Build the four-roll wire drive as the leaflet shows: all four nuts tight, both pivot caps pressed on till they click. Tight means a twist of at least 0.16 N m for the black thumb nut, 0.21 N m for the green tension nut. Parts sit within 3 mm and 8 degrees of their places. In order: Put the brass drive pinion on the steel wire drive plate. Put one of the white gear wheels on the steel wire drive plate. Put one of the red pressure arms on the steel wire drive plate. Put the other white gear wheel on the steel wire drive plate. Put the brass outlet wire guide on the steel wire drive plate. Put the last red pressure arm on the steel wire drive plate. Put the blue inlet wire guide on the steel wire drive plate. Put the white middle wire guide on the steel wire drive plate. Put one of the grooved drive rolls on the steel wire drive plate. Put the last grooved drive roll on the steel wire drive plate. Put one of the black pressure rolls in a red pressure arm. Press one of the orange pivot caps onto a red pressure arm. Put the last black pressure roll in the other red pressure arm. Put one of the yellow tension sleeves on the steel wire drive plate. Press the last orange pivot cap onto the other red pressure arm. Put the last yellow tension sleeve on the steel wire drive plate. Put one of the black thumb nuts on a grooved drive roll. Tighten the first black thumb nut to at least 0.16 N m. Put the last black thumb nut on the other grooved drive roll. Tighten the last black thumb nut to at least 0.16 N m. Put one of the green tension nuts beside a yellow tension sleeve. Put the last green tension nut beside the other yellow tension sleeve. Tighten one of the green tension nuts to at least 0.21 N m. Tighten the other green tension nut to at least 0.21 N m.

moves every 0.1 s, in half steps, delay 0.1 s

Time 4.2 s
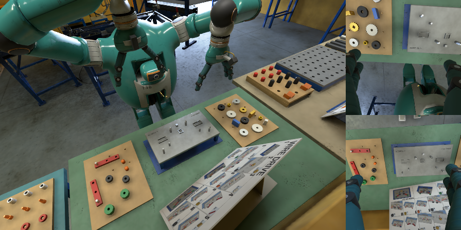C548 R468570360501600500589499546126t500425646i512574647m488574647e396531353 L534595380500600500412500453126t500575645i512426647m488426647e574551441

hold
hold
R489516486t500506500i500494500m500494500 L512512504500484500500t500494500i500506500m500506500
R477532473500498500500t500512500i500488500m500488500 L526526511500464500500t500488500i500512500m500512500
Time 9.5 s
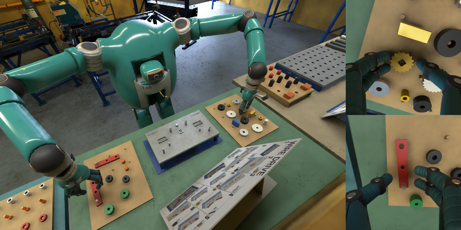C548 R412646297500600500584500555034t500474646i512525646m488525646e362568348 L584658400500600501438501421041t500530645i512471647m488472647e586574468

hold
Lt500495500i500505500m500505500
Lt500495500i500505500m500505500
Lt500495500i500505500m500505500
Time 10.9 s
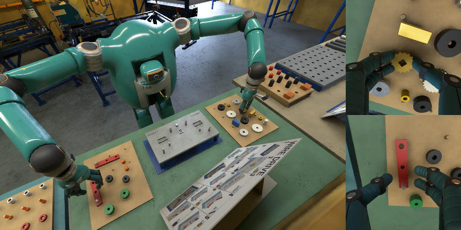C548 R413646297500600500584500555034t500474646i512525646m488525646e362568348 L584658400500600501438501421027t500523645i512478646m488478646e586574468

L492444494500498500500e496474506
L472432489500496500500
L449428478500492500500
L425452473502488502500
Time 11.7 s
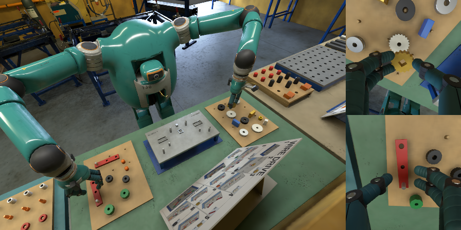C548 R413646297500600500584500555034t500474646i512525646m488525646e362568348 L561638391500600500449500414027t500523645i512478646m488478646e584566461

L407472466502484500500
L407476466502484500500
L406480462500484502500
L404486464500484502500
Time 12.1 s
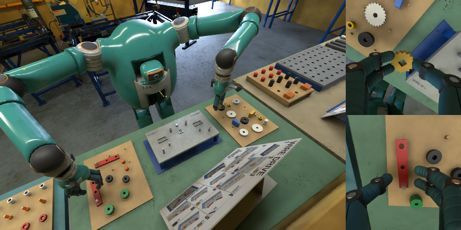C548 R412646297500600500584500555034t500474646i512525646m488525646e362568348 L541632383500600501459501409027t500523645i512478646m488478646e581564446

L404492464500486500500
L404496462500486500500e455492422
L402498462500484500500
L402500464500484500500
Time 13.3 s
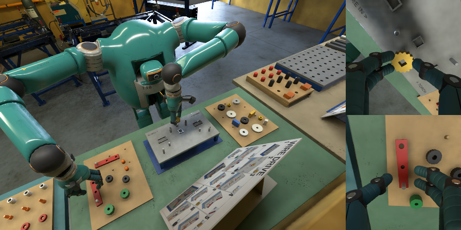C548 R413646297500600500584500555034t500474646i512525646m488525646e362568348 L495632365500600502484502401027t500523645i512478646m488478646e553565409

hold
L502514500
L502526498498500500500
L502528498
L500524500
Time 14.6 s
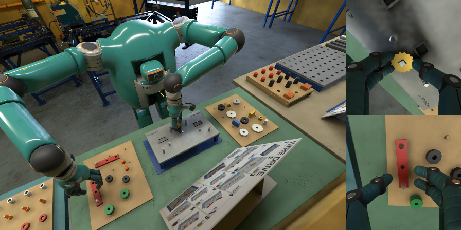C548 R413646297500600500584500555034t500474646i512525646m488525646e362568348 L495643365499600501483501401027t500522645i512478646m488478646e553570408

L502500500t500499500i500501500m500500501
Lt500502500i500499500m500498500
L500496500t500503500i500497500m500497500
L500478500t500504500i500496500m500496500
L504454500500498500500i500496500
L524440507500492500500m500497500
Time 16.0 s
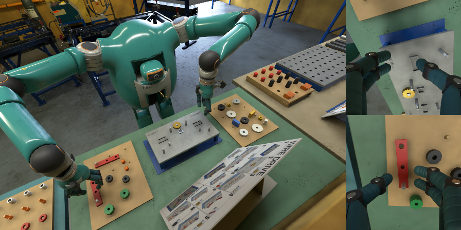C548 R413646297500600500584500555034t500474646i512525646m488525646e362568348 L526630377499600501518501402040t500529645i512472647m488472647e574562433

L600526536500468498500e531502573
L594536536500468500500
L589544534500468500500
L589548532500468500500
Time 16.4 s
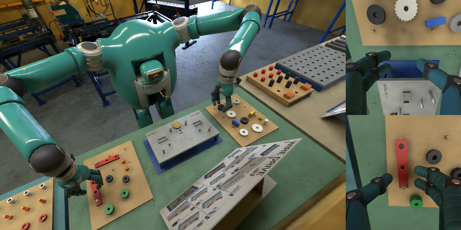C548 R412646297500600500584500555034t500474646i512525646m488525646e362568348 L550636386499600500544500410040t500529645i512472647m488472647e581563449

L583548531500470498500
L565538525500476498500
L545526518500484500500
L522512507500492500500
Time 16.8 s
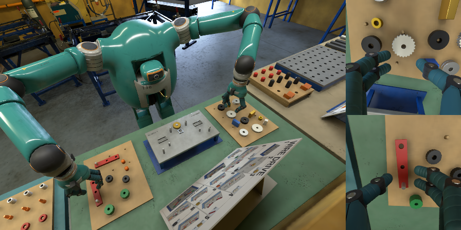C548 R413646297500600500584500555034t500474646i512525646m488525646e362568348 L566645392499600500561500421040t500529645i512472647m488472647e585567460

L508504502
hold
hold
L496518500t500504500i500496500m500496500
L494536502t500509500i500491500m500491500
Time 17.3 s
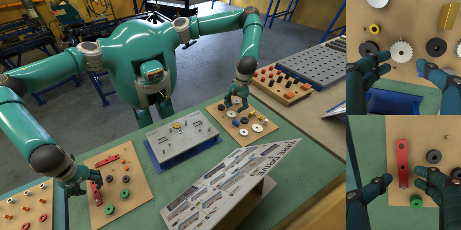C548 R412646297500600500584500555034t500474646i512525646m488525646e362568348 L568647392499600500563500422040t500529645i512472647m488472647e585568462

L496546502
L498544502
L498536500e500508492
L500522500
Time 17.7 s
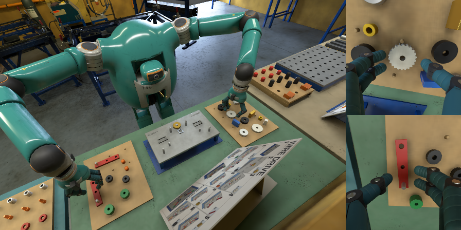C548 R413646297500600500584500555034t500474646i512525646m488525646e362568348 L567655393499600500563500422056t500537645i512464647m488464647e585571460

L500508498
hold
L500502500
Li500499500m500499500
Lt500496500i500504500m500504500
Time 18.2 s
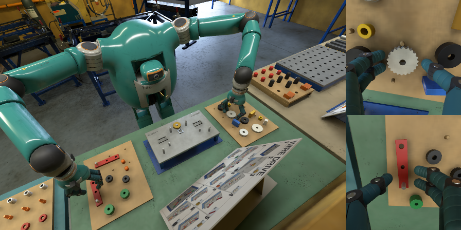C548 R412646297500600500584500555034t500474646i512525646m488525646e362568348 L567658393499600500563500422057t500538645i512464647m488464647e585572459

Lt500495500i500505500m500505500
Lt500495500
Lt500495500i500505500m500505500
Lt500495500i500505500m500505500
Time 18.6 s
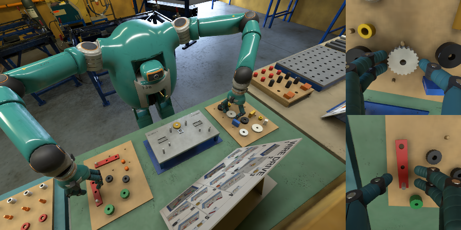C548 R412646297500600500584500555034t500474646i512525646m488525646e362568348 L567658393499600500563501422049t500533645i512467647m488467647e585572459

Lt500495500i500505500m500505500
Lt500495500i500505500m500505500
Lt500501500i500501500m500505500
Lt500497499i500503499m500503499
Lt500491498i500506499m500506499
Lt500485496i500509498m500509498
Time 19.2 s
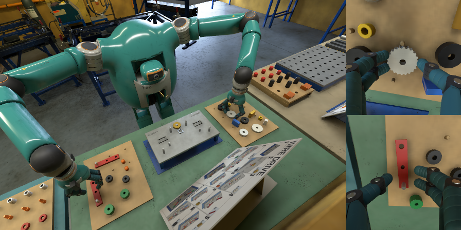C548 R412646297500600500584500555034t500474646i512525646m488525646e362568348 L567658393499600500563500422042t500530645i512471646m488471647e585572459

Li500510498m500509498
Li500511498m500511498
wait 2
L500480500
L498454500
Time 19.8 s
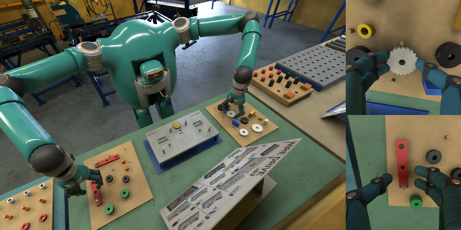C548 R412646297500600500584500555034t500474646i512525646m488525646e362568348 L567658393499600500563501422040t500528645i512471646m488471647e585572459

L484428493
L463420483
L439430470500498500500
L420446463
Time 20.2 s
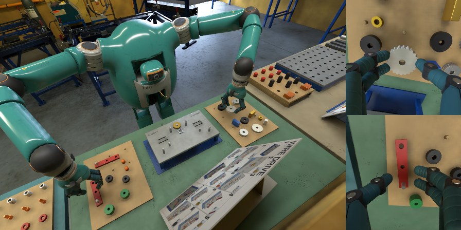C548 R413646297500600500584500555034t500474646i512525646m488525646e362568348 L563645391499600499563500422040t500528645i512471647m488471647e584567459

L412456462
L410458460500498500500e475480431
L408468458e469480425
L406478458
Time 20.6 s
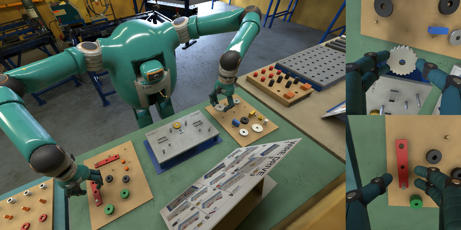C548 R413646297500600500584500555034t500474646i512525646m488525646e362568348 L545634383500600499564500423040t500528645i512471647m488471647e580563447

L404486458500498502500
L402494456
L402498456500498500500
L402500456500498500500
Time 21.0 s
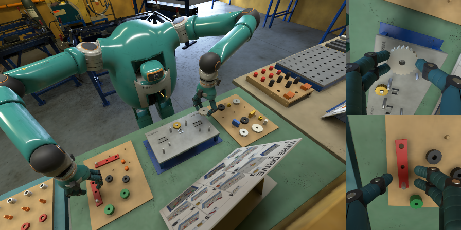C548 R413646297500600500584500555034t500474646i512525646m488525646e362568348 L524631373499600500565500424040t500528645i512471647m488471647e572562429

L402500456
L402500456500498502500
L406500458
L412502462500498500500e426498445
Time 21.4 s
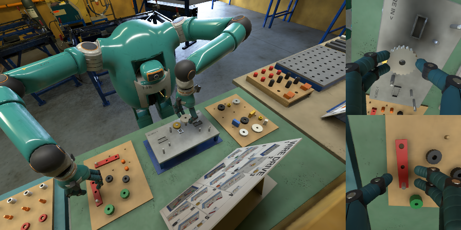C548 R413646297500600500584500555034t500474646i512525646m488525646e362568348 L506631365499600500566501425040t500528645i512471647m488471647e557562413

L433508471
L459514482
L484512493
L496504498
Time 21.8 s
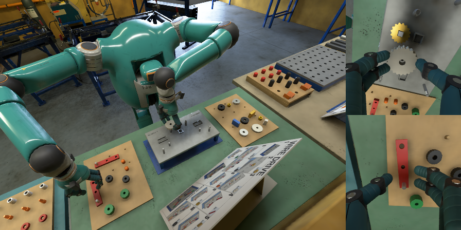C548 R412646297500600500584500555034t500474646i512525646m488525646e362568348 L489632357499600501567501425040t500528645i512471647m488471647e545563404

hold
hold
L500506498
L502514498
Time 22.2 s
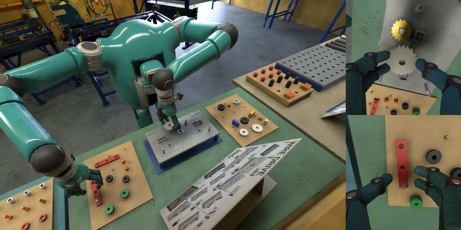C548 R413646297500600500584500555034t500474646i512525646m488525646e362568348 L488633357499600501567501425040t500528645i512471647m488471647e544563403

L502520498
L500524500
L500526500
L500528500
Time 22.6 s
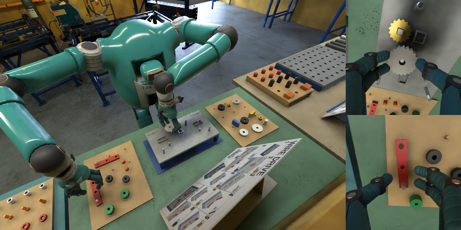C548 R413646297500600500584500555034t500474646i512525646m488525646e362568348 L488637356499600500567501425040t500528645i512471647m488471647e544566403

L500526500
L500524500
L500514500
hold
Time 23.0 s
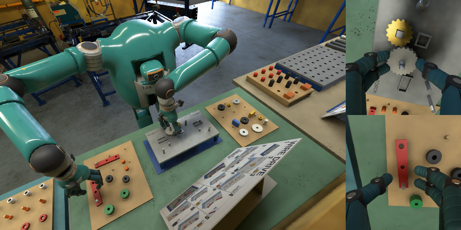C548 R413646297500600500584500555034t500474646i512525646m488525646e362568348 L488642356499600501567501425040t500528645i512471647m488471647e544569402

hold
R498518500 L500502500t500490497i500508498m500508498
R498534500 L500500500t500497499i500503499m500503499
R498542500 Lt500501500i500499500m500499500
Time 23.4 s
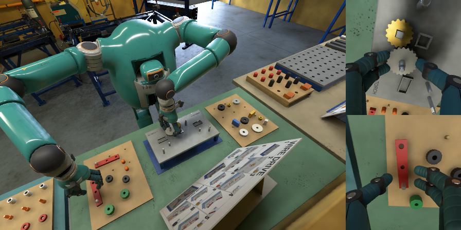C548 R412647297500600500584500555034t500474646i512525646m488525646e362569348 L488642356499600500567501425040t500528645i512471647m488471647e544569402

R498540500 L500496500t500502500i500498500m500498500
R500532500 L500476500t500503500i500497500m500497500
R500522500 L504454500t500504500i500496500m500496500
R500510500 L526440503500504500500t500504500i500496500
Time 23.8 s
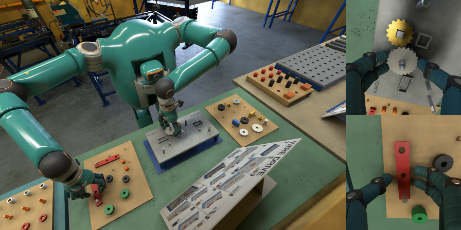C548 R412656297500600500584500555034t500474646i512525646m488525646e363573347 L488641356499600501567501425045t500531645i512469647m488469647e544568402

L554442506500510500500i500498500
L582466509500514502500
L602488510500516500500t500501500
L610500510500518500500
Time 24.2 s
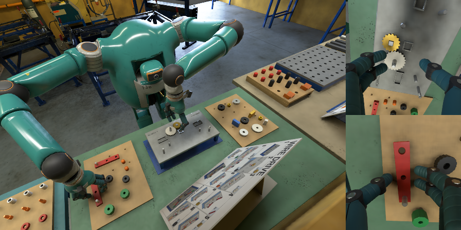C548 R412657297500600500584500555034t500474646i512525646m488525646e363573347 L496630357499600500563501422051t500534645i512466646m488466647e552562409

L610500510500518500500
L611500512500518500500
L611500512500518498500
L611502512500520498500
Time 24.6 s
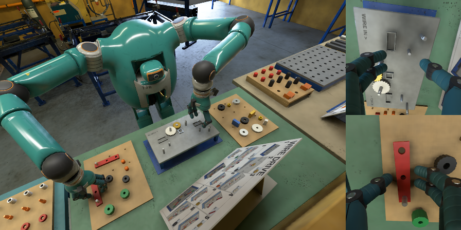C548 R412657297500600500584500555034t500474646i512525646m488525646e363573347 L522629360498600500551501414052t500535645i512466646m488466647e565564420

L609506512500520500500
L609512512500518500500
L608518510500518500500e526508539
L606526510500518498500
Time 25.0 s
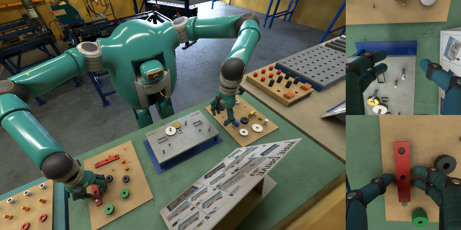C548 R412657297500600500584500555034t500474646i512525646m488525646e363573347 L546631363499600500538500407052t500535645i512466646m488466647e574566431

L604534510500518498500
L603538512500520500500
L603538512500520500500
L600540510500518498500
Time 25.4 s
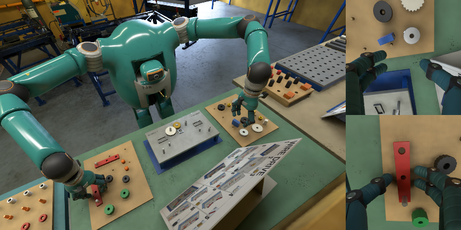C548 R412657297500600500584500555034t500474646i512525646m488525646e363573347 L569638365499600500524501403052t500535645i512466646m488466647e578570438

L596538508500516498500
L576530507500514500500
L552520506500510500500
L524510503
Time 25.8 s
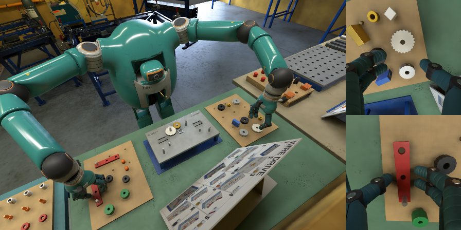C548 R412657297500600500584500555034t500474646i512525646m488525646e363573347 L589645367499600501512501401052t500535645i512466646m488466647e579575439

hold
L500500500
hold
Rt500505500i500496500m500496500 L500502500t500503500i500497500m500497500
Ri500495500m500495500 L500518500498500498500
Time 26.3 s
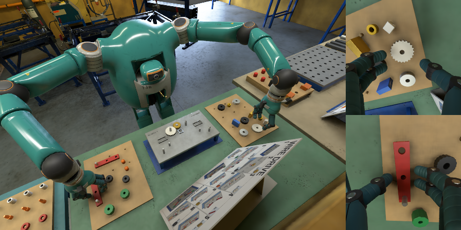C548 R412657297500600500584500555034t500474646i512525646m488525646e363573347 L593647368499600501511501401052t500535645i512466646m488466647e579576439

Rt500506500 L500536502
Rt500506500i500495500m500495500 L498544504
Rt500506500i500495500m500495500 L500542502
Rt500506500i500495500m500495500 L500534500
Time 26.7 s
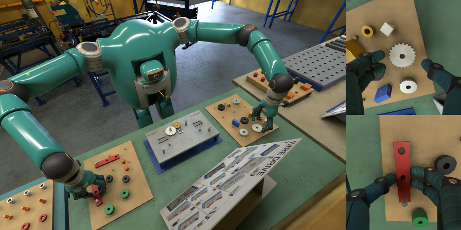C548 R412657297500600500584500555022t500481646i512520646m488520646e363573347 L593653368500600500510500401057t500538645i512463646m488464647e579579439

Rt500503499i500499500m500499500 L500522500
Rt500507497i500495498m500495498 L500510500
Rt500512494i500491496m500491496
Rt500513494i500490496m500490496 L500502500
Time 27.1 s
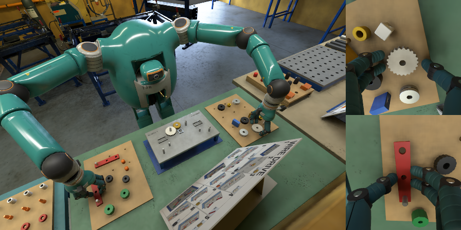C548 R412657297500600500584500555019t500483646i512518647m488518647e363573347 L593658368500600500511500401057t500538645i512463646m488463646e579582439

Rt500514495i500490497m500490497
Rt500513495i500490497m500490497
hold
Lt500496500i500504500m500504500
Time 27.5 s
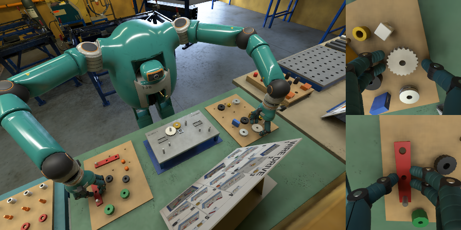C548 R412657297500600500584500555017t500484645i512518646m488518646e363573347 L593658368500600500511500401057t500538645i512463646m488463646e579582439

Lt500495500i500505500m500505500
hold
R500500500 Lt500495500i500505500m500505500
Lt500496500i500505500m500505500
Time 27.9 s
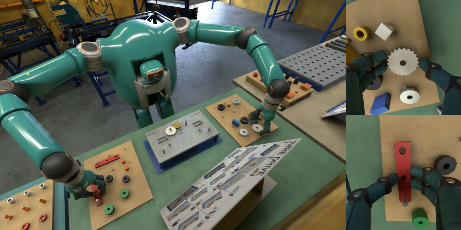C548 R412657297500600500584500555017t500484645i512518646m488518646e363573347 L593658368500600500511500401050t500534645i512466646m488466646e579582439

Lt500496500i500505500m500505500
Lt500496500i500505500m500505500
Lt500501500i500505500m500505500
Lt500497500i500502500m500502500
Lt500492498i500505499m500505499
